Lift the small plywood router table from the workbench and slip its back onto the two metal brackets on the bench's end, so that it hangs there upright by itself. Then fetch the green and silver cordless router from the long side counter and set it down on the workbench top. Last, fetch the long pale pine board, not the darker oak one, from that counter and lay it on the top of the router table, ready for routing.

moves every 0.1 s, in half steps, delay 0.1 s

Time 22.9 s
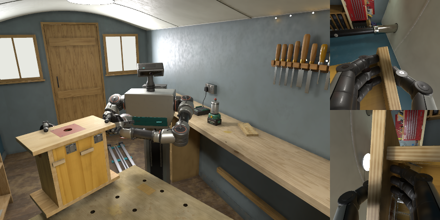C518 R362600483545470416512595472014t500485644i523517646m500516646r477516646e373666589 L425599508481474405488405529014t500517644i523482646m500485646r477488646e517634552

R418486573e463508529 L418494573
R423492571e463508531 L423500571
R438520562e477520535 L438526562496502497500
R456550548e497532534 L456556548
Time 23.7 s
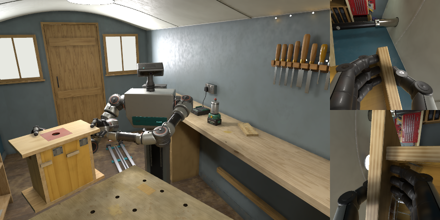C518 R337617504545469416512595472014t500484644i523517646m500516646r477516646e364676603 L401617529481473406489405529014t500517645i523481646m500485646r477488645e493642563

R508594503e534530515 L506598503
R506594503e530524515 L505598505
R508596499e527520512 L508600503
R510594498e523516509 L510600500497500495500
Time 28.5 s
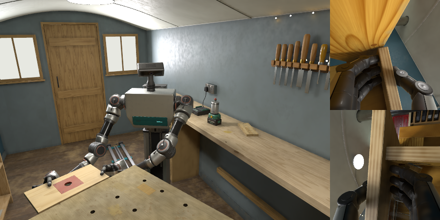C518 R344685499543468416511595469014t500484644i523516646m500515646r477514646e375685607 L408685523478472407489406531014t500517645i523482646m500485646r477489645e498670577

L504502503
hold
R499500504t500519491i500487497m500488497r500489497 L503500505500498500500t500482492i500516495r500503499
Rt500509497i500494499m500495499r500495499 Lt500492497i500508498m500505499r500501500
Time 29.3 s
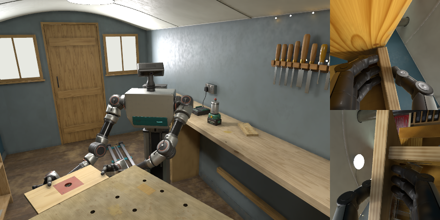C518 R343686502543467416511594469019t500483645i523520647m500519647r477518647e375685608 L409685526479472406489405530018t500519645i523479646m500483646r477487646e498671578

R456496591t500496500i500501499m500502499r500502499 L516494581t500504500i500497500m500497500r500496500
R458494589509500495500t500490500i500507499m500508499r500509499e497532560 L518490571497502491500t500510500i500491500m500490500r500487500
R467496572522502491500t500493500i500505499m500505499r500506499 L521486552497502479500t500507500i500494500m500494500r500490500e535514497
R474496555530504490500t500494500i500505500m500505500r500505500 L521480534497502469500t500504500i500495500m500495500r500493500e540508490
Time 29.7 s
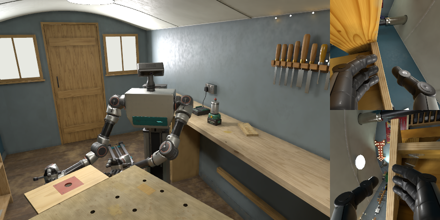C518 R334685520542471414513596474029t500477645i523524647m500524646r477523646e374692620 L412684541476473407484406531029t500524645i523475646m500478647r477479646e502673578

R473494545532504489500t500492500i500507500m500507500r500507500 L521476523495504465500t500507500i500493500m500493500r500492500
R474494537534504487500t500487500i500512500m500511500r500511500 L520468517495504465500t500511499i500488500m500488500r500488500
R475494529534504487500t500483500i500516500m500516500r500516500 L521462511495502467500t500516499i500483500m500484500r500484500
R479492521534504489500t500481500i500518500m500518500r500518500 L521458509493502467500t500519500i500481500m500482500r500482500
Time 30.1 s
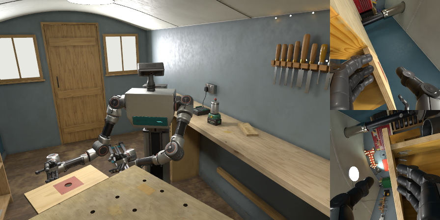C518 R328684529537491408521598498048t500467645i523533646m500533646r477533646e372696633 L417678546468478408462414534046t500533645i523466647m500468647r477468646e511672573

R483490516536504489500t500480500i500519500m500519500r500519500 L523456506493504467500t500520500i500481500m500481500r500481500
R486488512536504487500t500481500i500519500m500519500r500519500e461488531 L526452502495504467500t500519500i500482500m500481500r500482500
R488488510534504487500t500479500i500516500m500519500r500519500e462486525 L526446500495502467500t500514500i500489500r500487500
R495488507534504489500i500513500m500513500r500515500e460482522 L529444498495502469500i500496500
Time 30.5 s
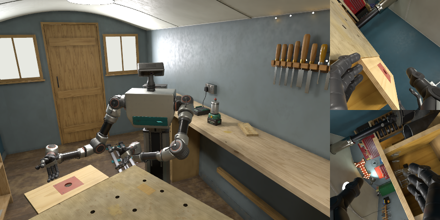C518 R324682532534512407530593523091t500446645i523555647m500555647r477555647e364695642 L422668548460483410442428539089t500553645i523443647m500446647r477447647e519665566

R501484504536506489500t500489500i500509500m500509500e457478520 L529442496495502469500
R510484503536506489500t500492500e457478516 L531440495495502469500
R518486505536506489500e460476512 L531440495495502469500e529440466
R525486506536506489500t500498500 L533440495494502471500
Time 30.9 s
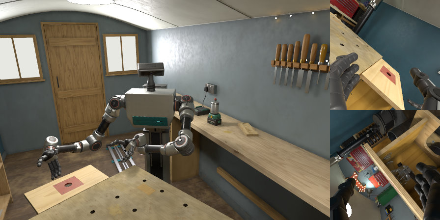C518 R325680533532534412539581545117t500432646i523566647m500567647r477567647e355691646 L429655547455490411427446542099t500559645i523441647m500442647r477442647e526654558

R531486507534506487500 L533440495494502471500
R539488508534506487500 L533440495494502473500
R547492511536506489500 L533442493492502473500
R553500512536508489500 L531446493492500474500
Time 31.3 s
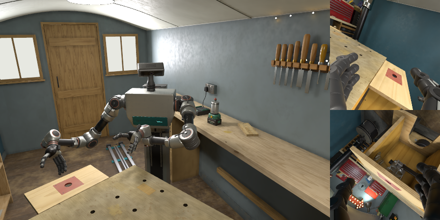C518 R333677535531553422548562562118t500431645i523567647m500567647r477567647e347685648 L436642546452497412418465546099t500559645i523441647m500442647r477442647e533641552

R557508513536508489500e488488488 L529450494494500475500
R555524510536508489500 L525456496493500477500
R550540505534508489500 L521462493491500478500
R532534501523506493500 L511476494494500487500
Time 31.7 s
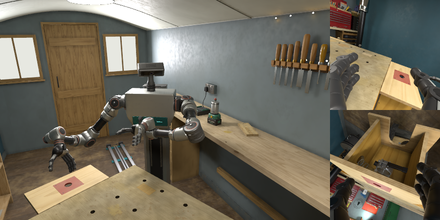C518 R345682538531570436557540572118t500431645i523567647m500567647r477567647e344682646 L442632545452501412414484548099t500559645i523441647m500442647r477442647e540628549

R512516500510502498500 L505490497
L500498500
L498500500500500500500
R500498500500500500500
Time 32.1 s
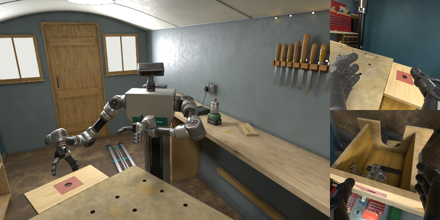C518 R348685538532574441559533574118t500431645i523567647m500567647r477567647e344682644 L443630544452501412413488548099t500559645i523441647m500442647r477442647e541624549

Ri500504499m500501500r500504499 L500500500
Rt500497500i500514496m500503500r500514496
Rt500495500i500522492m500505500r500522492
Rt500494500i500528486m500505500r500528486
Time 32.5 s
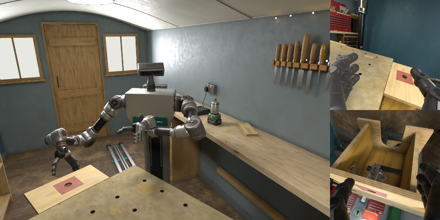C518 R348685538532574441559533574122t500430645i523575645m500569647r477575645e344682644 L443630544452501412413488548099t500559645i523441647m500442647r477442647e541624549

Ri500522487m500504500r500522487
Ri500514490r500514490
Ri500507494r500507494
Ri500504497
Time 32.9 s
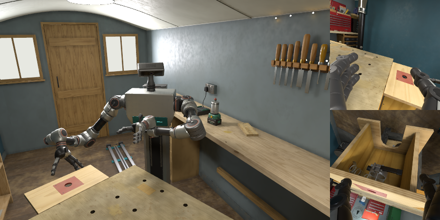C518 R348685538532574441559533574126t500425645i523600631m500574646r477600631e344682644 L443630544452501412413488548099t500559645i523441647m500442647r477442647e541624549

hold
R500496500 L500496500
R500486500e502486498 L500484500e500480500
R500470500e502470500 L500470500e500466500
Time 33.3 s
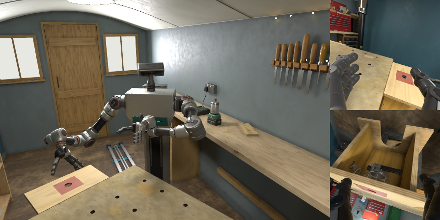C518 R348684538532574441559533574126t500425646i523603629m500574647r477602629e344682644 L443629544452501412413488548099t500559645i523441647m500442647r477442647e541624549

R500458500e500458500 L500460502e500458500
R500450500e498456498 L502452502e502454500
R500448500e496454497 L500448500e502450500
R500454500e498456500 L500454498e502454500
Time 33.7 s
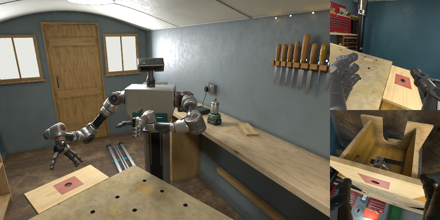C518 R348674538532574441559533574126t500425646i523603629m500574647r477602629e344674643 L443619544452501413413488548099t500559645i523441647m500442647r477442647e541615549

R500460500e500458500 L500458500e500458500
R500458500e500460500 L500458500e500458500
R500462500e502462500 L500462500e500462500
R500460500e500460500 L500460500e502462500
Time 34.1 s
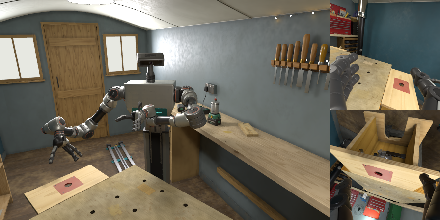C518 R348665538532574441559533574126t500425646i523603629m500574647r477602629e344664643 L443610544452501412413488548099t500559645i523441647m500442647r477442647e541606549

R500462500e500460502 L500462500e502460500
R500460500e500460502 L500460500e500458500
R500462500e502460500 L500460500e500460500
R500462500e502460502 L500462500e500462500
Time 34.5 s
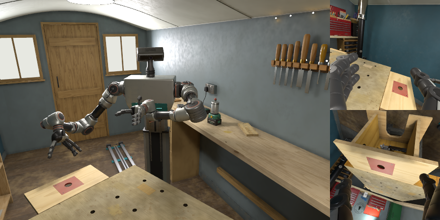C518 R348656538532574441559533574126t500425646i523603629m500574647r477602629e344656643 L443601544452501412413488548099t500559645i523441647m500442647r477442647e541597549

R500470500e503464505 L500470500e500466500
R500482500e504476503 L500482500e500478500
hold
hold
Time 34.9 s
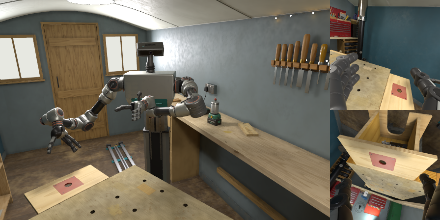C518 R348651538532574441559533574126t500425646i523603629m500574647r477602629e344648644 L443596544452501412413488548099t500559645i523441647m500442647r477442647e541590549

hold
hold
hold
B500500501
L500500500 B500500504
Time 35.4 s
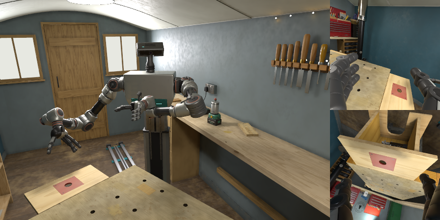C518 R348651538532574441559533574126t500425646i523603629m500574647r477602629e344648644 L443596544452501412413488548099t500559645i523441647m500442647r477442647e541590549

R500500500 B500500508
B501500513
B501500518
B501501523
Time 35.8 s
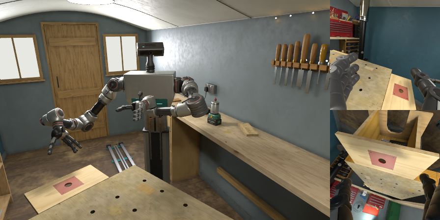C518 R351651535533574442557533575126t500425646i523603629m500574647r477602629e345648641 L446596543454501411412488546099t500559645i523441647m500442647r477442647e544590550

B501501527
B502501531
B502501536
B503501540
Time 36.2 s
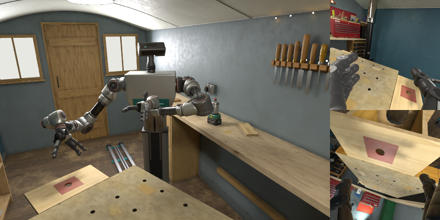C518 R362651525537574445551533579126t500425646i523603629m500574647r477602629e348648630 L456596541461501408409488539099t500559645i523441647m500442647r477442647e553590556

B503501544
B503502548
B504502552
B505501556
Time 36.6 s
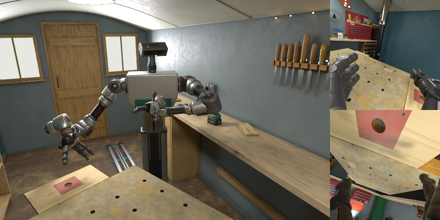C518 R382651511545574450540533585126t500425646i523603629m500574647r477602629e354648612 L473596539473501404404488526099t500559645i523441647m500442647r477442647e568590566

B505501559
B506502562
B507502566
B507501569
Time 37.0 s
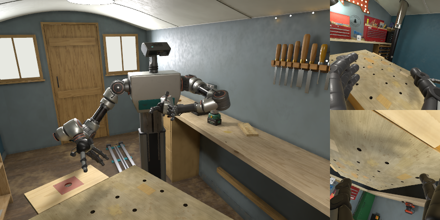C518 R412651495553574459524533591126t500425646i523603629m500574647r477602629e366648590 L497596538491501400401488509099t500559645i523441647m500442647r477442647e585590583

B508500571
B509500574
B509500576
B509500578
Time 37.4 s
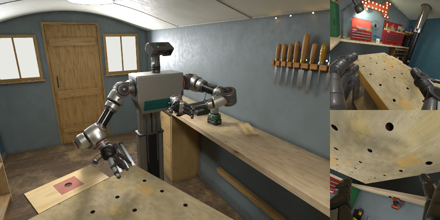C518 R451651482560574471504533594126t500425646i523603629m500574647r477602629e386648565 L525596543513501401402488487099t500559645i523441647m500442647r477442647e601590605

B510499580
B511498582
B511497584
B511496585
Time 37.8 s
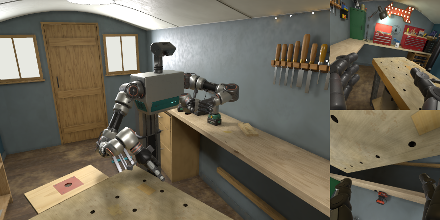C518 R497651478565574487481533592126t500425646i523603629m500574647r477602629e414648542 L554596555536501407408488464099t500559645i523441647m500442647r477442647e613590634

B512496585
B512495586
B511494587
B510493587
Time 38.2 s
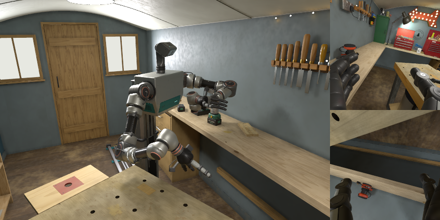C518 R545651484567574504458533584126t500425646i523603629m500574647r477602629e448648525 L579596573559501419420488441099t500559645i523441647m500442647r477442647e616590664

B509492586
B509492585
B509492585
B508492585
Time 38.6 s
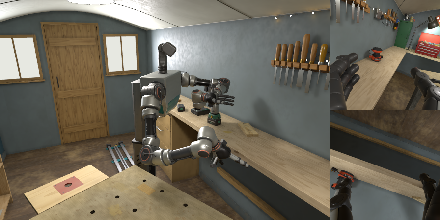C518 R588651502563574521437533570126t500425646i523603629m500574647r477602629e484648516 L598596597578501438438488422099t500559645i523441647m500442647r477442647e610590695

B507491584
B506491582
B506491580
B505491578
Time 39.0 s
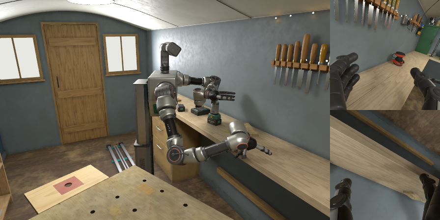C518 R624651530556575537421533552126t500425646i523603629m500574647r477602629e519648516 L609596624591501460460488409099t500559645i523441647m500442647r477442647e595590721

B503491576
B503492574
B503493571
B501493568
